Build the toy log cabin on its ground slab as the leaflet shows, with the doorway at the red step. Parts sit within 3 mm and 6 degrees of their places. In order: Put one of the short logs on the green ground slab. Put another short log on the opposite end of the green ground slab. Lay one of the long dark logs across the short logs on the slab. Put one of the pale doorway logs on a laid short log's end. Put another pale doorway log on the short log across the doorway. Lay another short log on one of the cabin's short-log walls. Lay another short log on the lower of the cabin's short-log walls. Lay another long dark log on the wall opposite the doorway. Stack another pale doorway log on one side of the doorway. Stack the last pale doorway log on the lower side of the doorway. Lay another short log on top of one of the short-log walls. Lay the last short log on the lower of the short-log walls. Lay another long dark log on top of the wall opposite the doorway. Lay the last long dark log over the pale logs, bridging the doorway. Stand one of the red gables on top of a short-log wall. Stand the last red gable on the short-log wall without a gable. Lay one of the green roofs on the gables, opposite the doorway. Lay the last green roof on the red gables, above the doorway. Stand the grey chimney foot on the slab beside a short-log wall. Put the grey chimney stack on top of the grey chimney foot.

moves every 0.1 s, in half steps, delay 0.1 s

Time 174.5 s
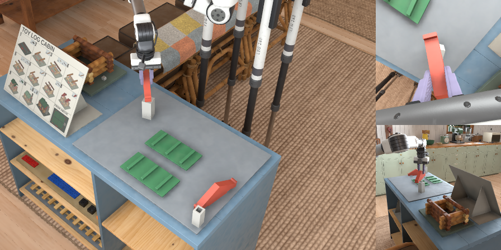C544 R473796612500600499401500489024e463730702

R410502574502534500500
R412504574502534500500
R412504574500532500500
R410504576500532500500
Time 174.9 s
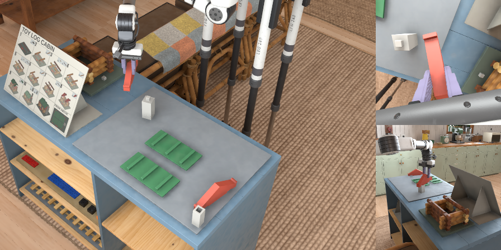C544 R455797628500600500401500513024e467730717

R410502574500532500500
R410502574502532502500
R412502574502532502500
R410502574502534500500
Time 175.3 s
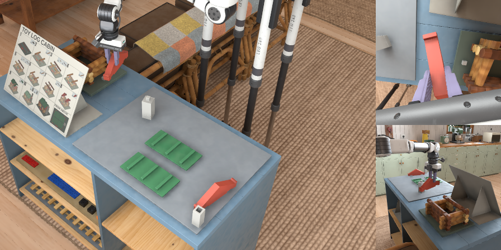C544 R436797644500600500406501535024e471732727

R410502574500534500500
R417504569500530500500
R428510561500526500500
R450522540502518500500
